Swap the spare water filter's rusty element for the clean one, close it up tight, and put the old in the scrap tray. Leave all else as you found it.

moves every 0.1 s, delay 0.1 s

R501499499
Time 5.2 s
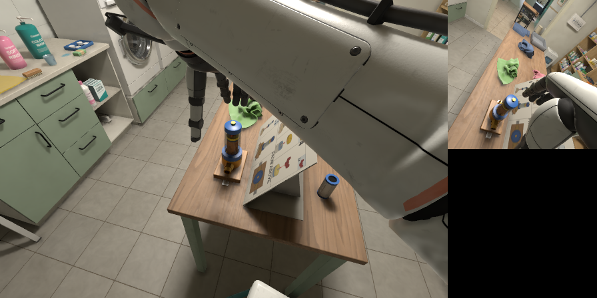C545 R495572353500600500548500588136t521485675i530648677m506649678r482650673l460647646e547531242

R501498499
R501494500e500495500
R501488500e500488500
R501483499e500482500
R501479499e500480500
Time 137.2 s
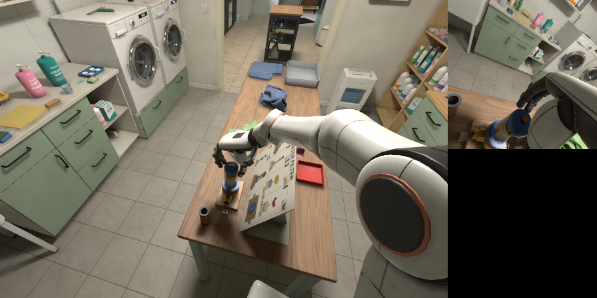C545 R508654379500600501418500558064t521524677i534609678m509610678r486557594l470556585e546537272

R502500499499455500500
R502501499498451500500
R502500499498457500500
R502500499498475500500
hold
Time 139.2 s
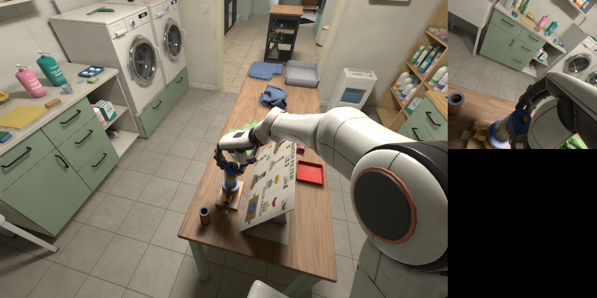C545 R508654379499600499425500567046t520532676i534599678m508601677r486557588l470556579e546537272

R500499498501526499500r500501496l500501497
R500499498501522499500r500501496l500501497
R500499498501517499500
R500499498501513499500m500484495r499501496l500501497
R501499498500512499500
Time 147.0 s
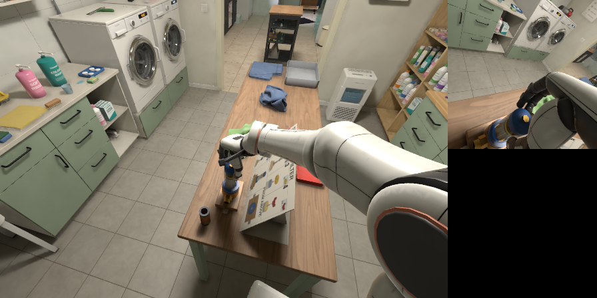C545 R508655379500600500455500589064t522523676i534609678m509609678r486557594l470555585e544535265

R500499499500486501500
R501499499500481500500
R501499499500476500500
R501498499500475501500
R501499499500472501500
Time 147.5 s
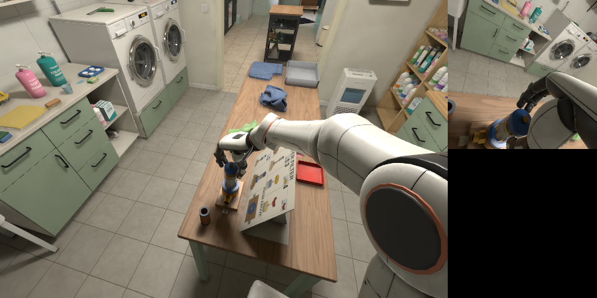C545 R508654379500600501425500566064t522523676i534609678m509609678r486557594l470555585e545537271

R502500499500464500500
R502500499499456500500
R502500500498452500500
R502500500498451500500
R502501499498467500500
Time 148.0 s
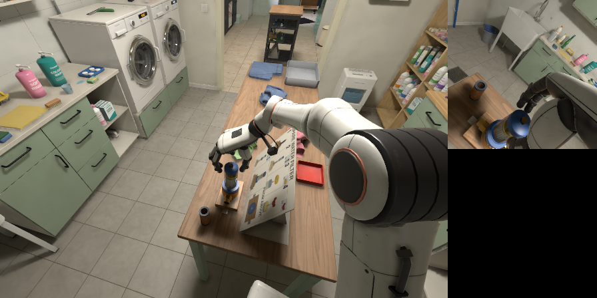C545 R508654379500600502400500491064t522523676i534609678m509609678r486557594l470555585e546548291

R502501498498487500500
hold
hold
Rt500502500i500498500m500498500
R501499499499502499500t500505500i500495500m500495500
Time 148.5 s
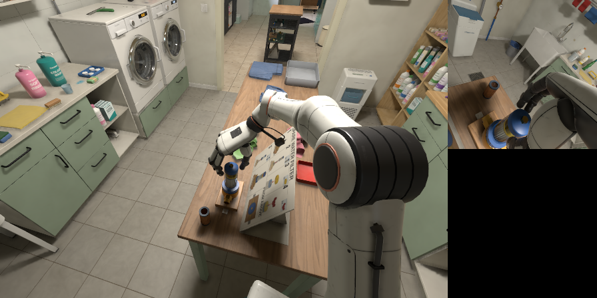C545 R508655379499600501402499480064t522524676i534609678m509609678r486557594l470555585e546551294

R501499499500503500500i500495500
R500499498500503500500t500504500i500495500m500495500
R500499498500503500500t500504500i500495500m500495500
R500498499500505500500i500495500m500495500
R501499498500519500500t500504500i500495500m500495500
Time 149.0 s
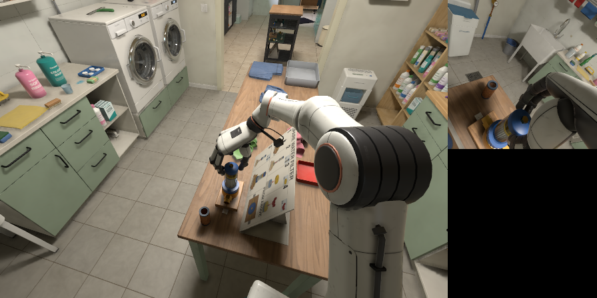C545 R508655379500600500401500487051t522529677i534601678m509602678r486557594l470555585e546550293

R501499498501535500500t499500500i500499500m500499500
R501499498501544500500t501512498i499495499m500495498r500500498l500500499
R501499497501547500500t502524495i498489497m499489496r500500496l501500496
R501499498502540500500t504533491i498484496m499484494r500500496l501501496
R500499498502532500500t504531492r500500496l502501496
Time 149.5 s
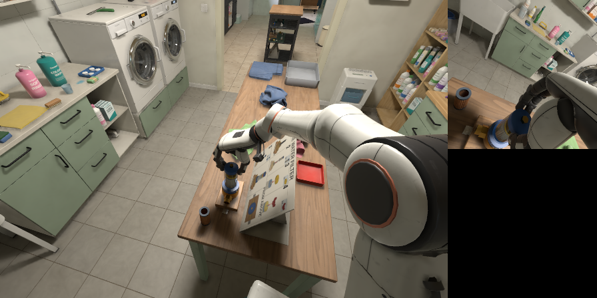C545 R508655379500600499418500558047t521532676i534599678m508601678r486557590l470556581e546539275

R500499498501528500500t504532492i498483496m500483495r500500496l501501496
R500499498501525499500r500500496
R501499498501519499500r500501496l500501497
R501499498501514499500r500501496l500501497
R501499498501513499500
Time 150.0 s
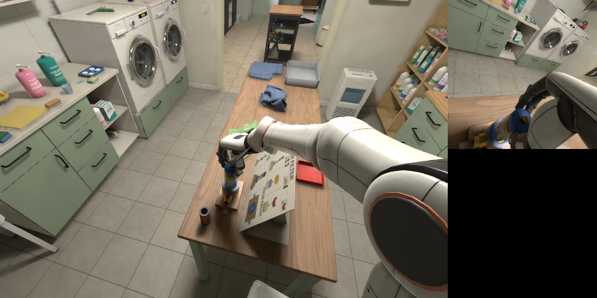C545 R508655379499600499449500586046t521533676i534599678m509601678r486558584l470557576e544535266

R501499498501512499500m499482494r499501496l500501497
R501499498500512500500
R501499498500512500500
R501500498500512499500r500502498l500501499
R501500498500513499500
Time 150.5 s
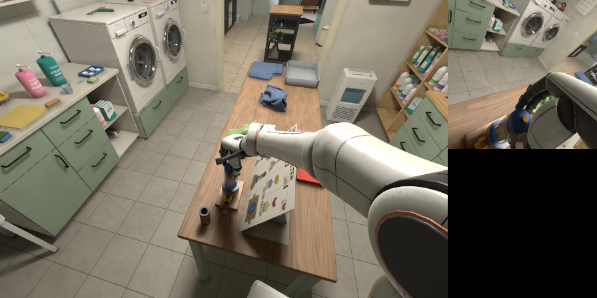C545 R508655379499600500470500595046t521533676i534599678m508601678r486559581l469559573e543535263

R501499498500513499500
R501499498500512499500
R501500498500512499500
R501499498500513500500
R501499498500513499500
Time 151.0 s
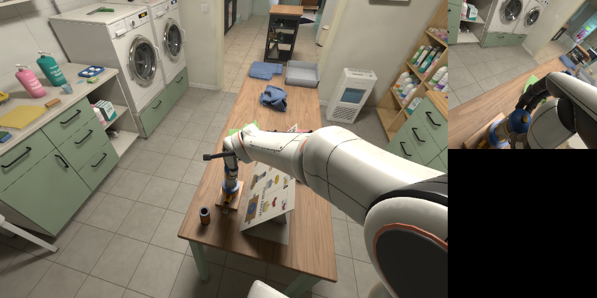C545 R508655379499600500493500600046t521533676i534599678m508601678r486560580l469559573e542534262

R502499498500513499500
R501499498500512499500
R501499498500513499500
R501499498500522500500
R501499498500532500500
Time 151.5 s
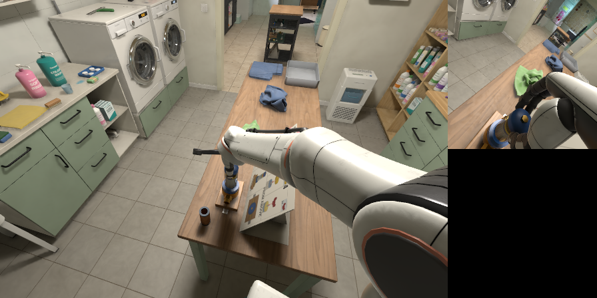C545 R508655379499600500516500599046t522533676i534599678m508601678r486560580l469559573e540535263

R501499499500539499500
R501499499499544499500
R501499499499547499500
R501499499499549499500
R501499499499548500500
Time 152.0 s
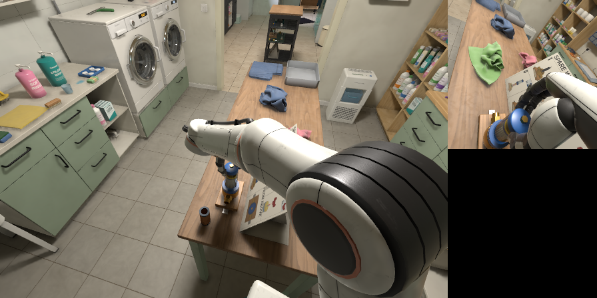C545 R508655379499600501587500549046t523532677i534599678m508600678r486560580l469559573e528543277

R500499498499537500500
R500499498499528500500
R500499498498523500500
R500499498499522500500
R500499498499522500500
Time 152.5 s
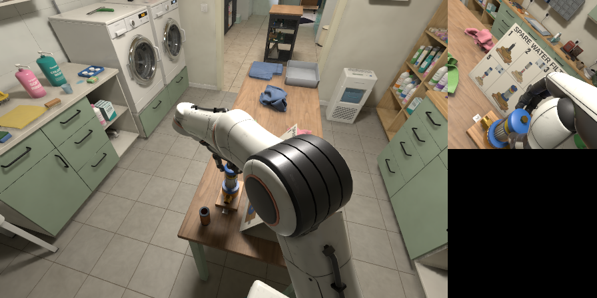C545 R508655379500600501600500496046t521532677i534599678m509600678r486560580l469559573e521553290

R500499498499523501500
R500499498499522501500
R500499498500521501500
R500499498500516500500
R499499497499511501500
